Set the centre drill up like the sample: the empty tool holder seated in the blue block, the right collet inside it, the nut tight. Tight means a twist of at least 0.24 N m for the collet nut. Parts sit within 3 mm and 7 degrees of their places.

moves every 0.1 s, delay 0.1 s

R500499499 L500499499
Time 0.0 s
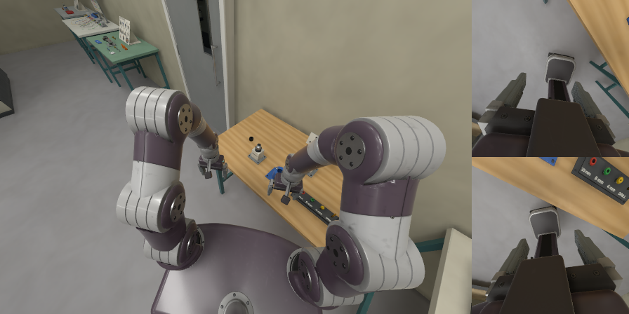C552 R552660321500600499598500481094e554542286 L479659347500600501598500480094e471545308

L500499499 B504500497
B513499491
B525498482
B538497474
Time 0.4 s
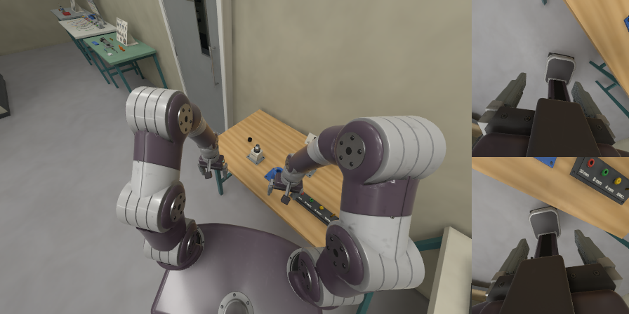C552 R552660322500600500598500481094e555542289 L479658348500600501598500480094e472545311

B548497467
B555496461
B558495458
B560494457
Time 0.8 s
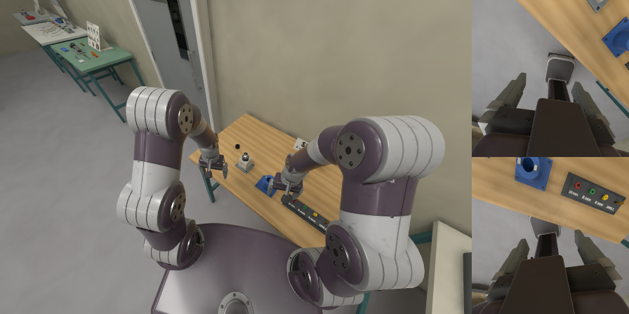C553 R552660321500600499598500481094e554542286 L479659347500600501598500480094e471545308

B557495460
B553496463
R500499497 B544497469
B534497477
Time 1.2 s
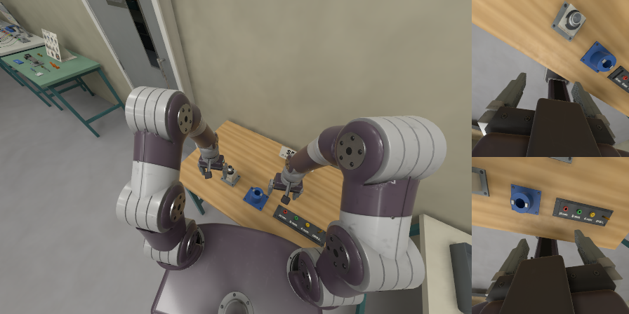C553 R552660320500600499598500481094e552542283 L478659347500600501598500480094e469545304

B521498486
B509499494
hold
hold
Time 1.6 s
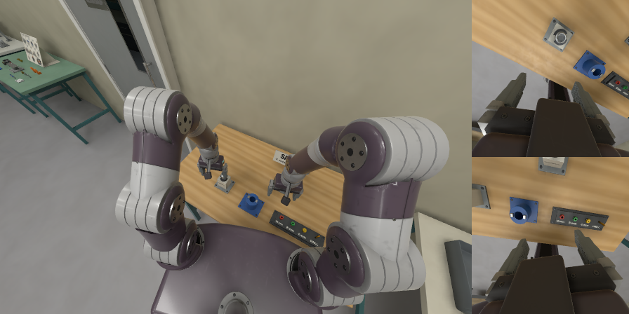C553 R552660320500600499598500481094e553542284 L478659346500600501598500480094e470544306

hold
hold
hold
hold
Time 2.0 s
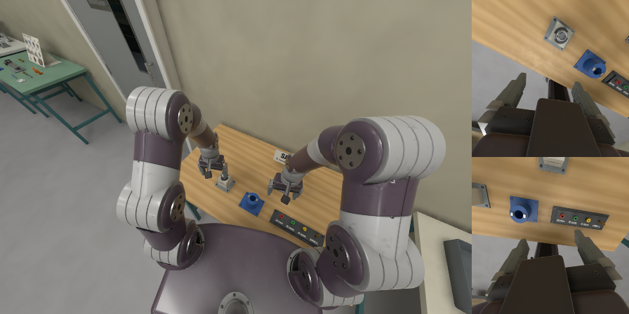C552 R552660321500600499598500481094e554542286 L479659347500600501598500480094e471545308

hold
hold
hold
L500500500500500500466
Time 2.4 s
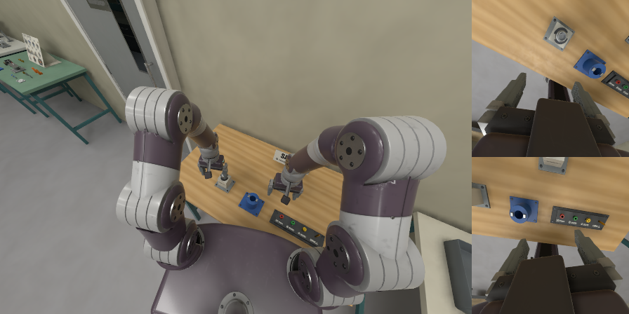C552 R552660321500600499598500481094e554542286 L479659347500600501598500480094e471545308

L502505505500497500500
L505511511500494500500
L509519519500492500500
L511526527500491500500
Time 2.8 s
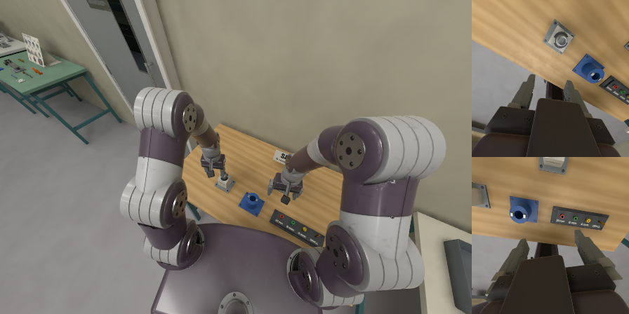C552 R552660321500600499598500481094e554542286 L480662351500600501599500486060e472547311

L512530529500491500500
L512529528500491500500
L510524522501491500500
L507519515501491500500
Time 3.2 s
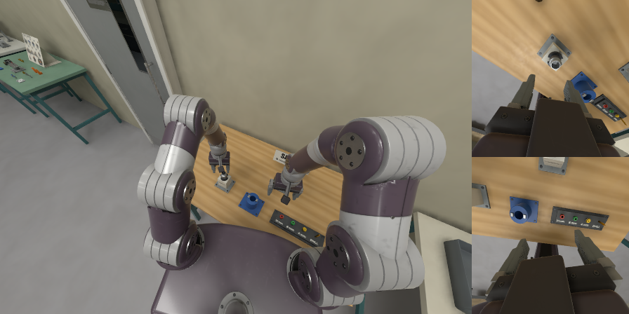C553 R552660321500600499598500481094e554542286 L485676364500600499600500501060e477561326

L504515509501492500500
L502512505501494499500
L501508502501496499500
L501504501
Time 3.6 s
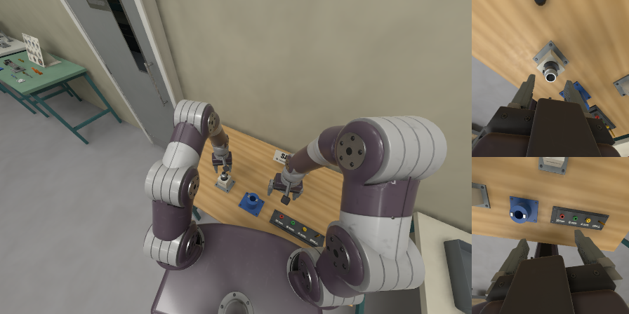C552 R552660321500600499598500481094e554542286 L487681367500600499599500510060e478565330

L500501500
L500500499
hold
hold
hold
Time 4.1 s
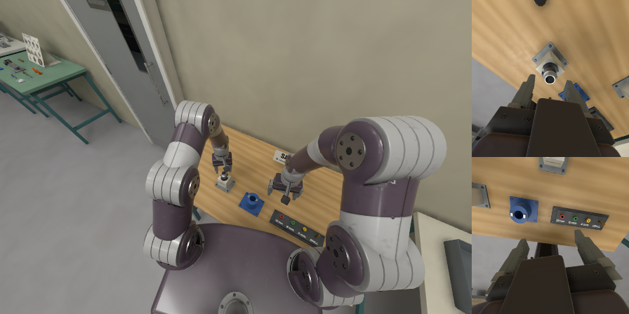C552 R552660321500600499598500481094e554542286 L487682367500600500599500511060e478566331

hold
L500498498
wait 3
L500506498
L500513497
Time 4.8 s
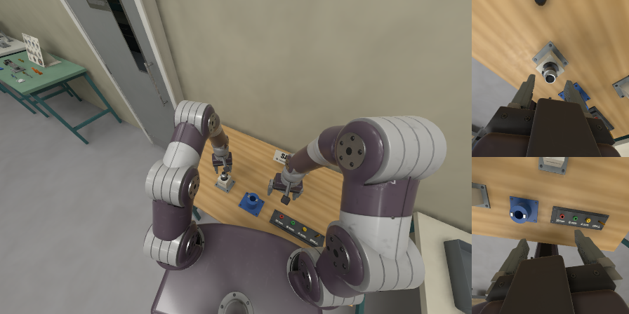C552 R552660321500600499598500481094e554542286 L487682367500600500599500511060e478567331

L500518497
L500518499
L500517498
L500513499
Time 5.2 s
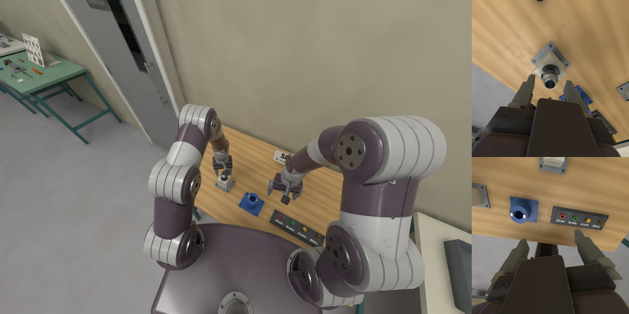C552 R552660321500600499598500481094e554542286 L487689367500600500599500511060e479571334

L500508499
L500504499
hold
hold
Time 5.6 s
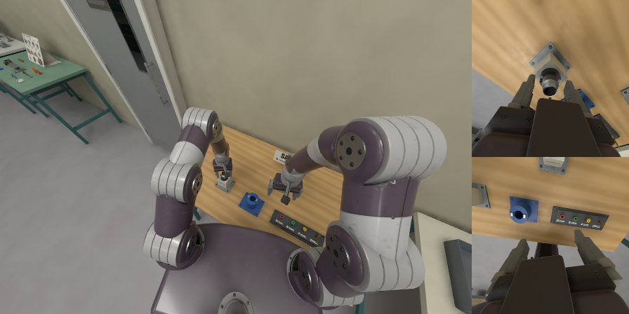C553 R552660321500600499598500481094e554542286 L487694367500600500599500511060e479575335

L500499499500500500460
L500499499500500500460
L500499499500500500460
L500499499500500500490
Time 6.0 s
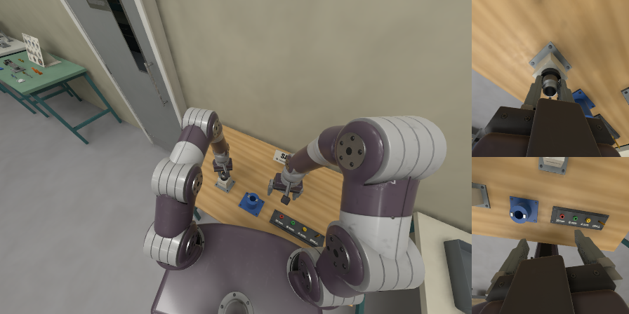C552 R552660321500600499598500481094e554542286 L487694367500600500599500511030e479575335

L500499499500500500490
L500499499500500500490
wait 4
R505508496500500500460 L500489499500503500500
R511518492500500500460 L500477499500506500500
R518530487500500500460 L500461500500509500500
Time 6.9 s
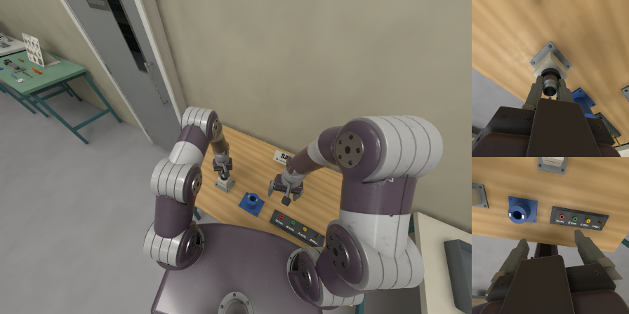C553 R553663320500600499598500481079e554543287 L487691366500600500600500508031e479574335

R523539483501500500481 L502450498500510500500
R527545481 L510453492500511500500
R528546480 L520464484500511500500
R528546481e529539533 L530478476500511500500
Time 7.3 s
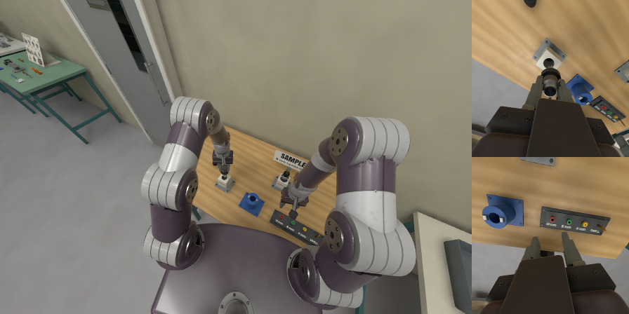C553 R565683312500600499598500481045e563556301 L491672363500600500600500491031e479558324

R526544482e532541529 L536490470500511500500
R522539485e531539522 L540495466500511500500
R518532488 L542496464500511500500
R511524491 L541496464499511500500
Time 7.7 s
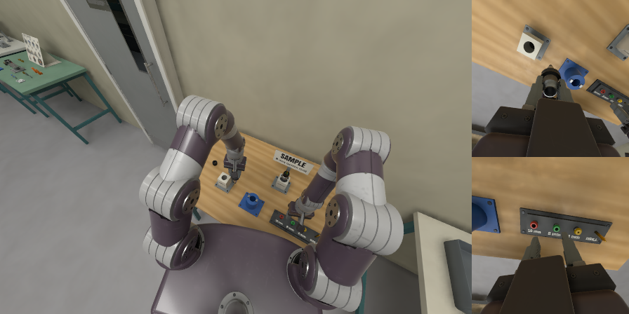C553 R573698306499600499598501481045e573569309 L505670352500600501597501477031e485555317

R506518493 L539497465499512500500
R503512497501500499500 L533499471499512499500
R501507499 L527500476500511499500
R499503500 L519503483500509499500
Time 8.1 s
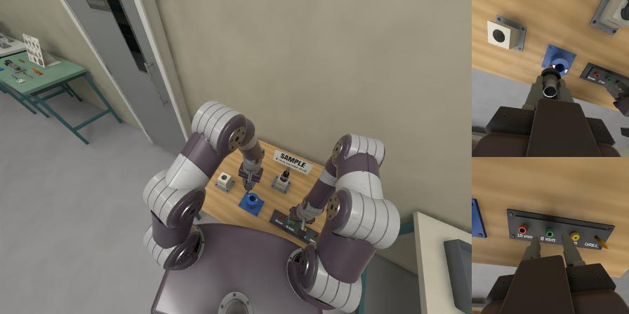C552 R576706305500600500598500481045e579579313 L522670338500600500591501459031e496555309

R499500500 L513505487500507500500
L507505492500504500500
L502504497500502499500
hold
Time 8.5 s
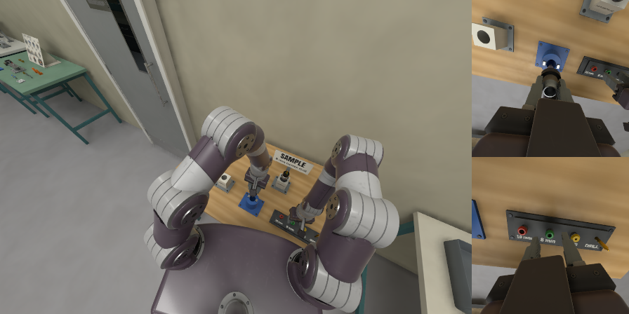C552 R576706305500600500598500481045e579579313 L526672335499600500588501453031e500556308

hold
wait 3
R499499499
R498498499
hold
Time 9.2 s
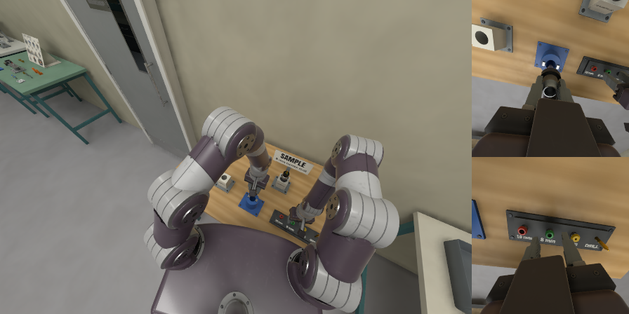C552 R576706305500600500598500481045e579579313 L526673335500600500588500453031e500556308

hold
hold
L500507499500501500500
L500517498
